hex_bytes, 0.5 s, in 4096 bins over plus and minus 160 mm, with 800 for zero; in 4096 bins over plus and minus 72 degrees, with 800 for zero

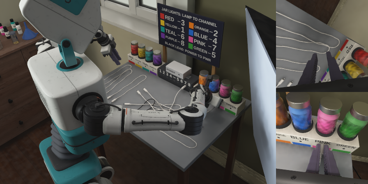R 323 975 1083, 49 72 50, 72 0 -70, 11. L -199 909 1451, 31 92 24, 12 -29 95, 26. Base. Camera 1801, -5 62 78, 100 9 0

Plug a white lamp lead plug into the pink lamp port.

78F7F27E88047EA804FFF800800800800800800CB1800800800
